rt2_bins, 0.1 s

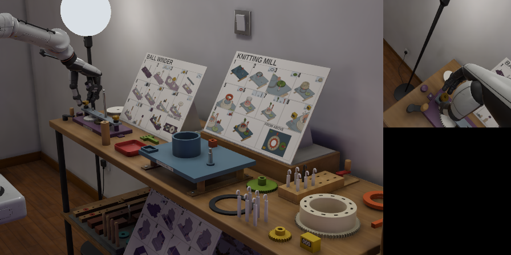R 597 311 86, 0 0 -100, 96 26 0, 35, tips 21 38 177, 33 94 178, 9 95 178, -14 57 94, -30 56 84. Base. Camera -295 -1748 638, 54 79 -30, 82 -57 -2

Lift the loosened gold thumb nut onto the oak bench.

0 128 128 128 128 128 128 203 128 130 128 128 127 128 128 126 128 128 128 128 128 128 128 128 128 128
